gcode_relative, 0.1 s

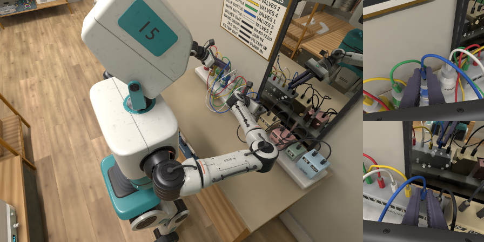R 677 21 135, 80 18 -57, 21 -98 -1, 13. L 679 297 176, 78 -25 -57, -31 -95 0, 13. Base. Camera -33 -473 942, 29 55 -78, 88 -48 -1

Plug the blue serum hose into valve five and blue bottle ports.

T1 G91 G1 X0.2 Y-0.1 Z-2.7 A0.0 B0.0 C0.0 S0.4
T2 G91 G1 X-0.3 Y-0.4 Z-2.3 A0.0 B0.0 C0.0 S0.4
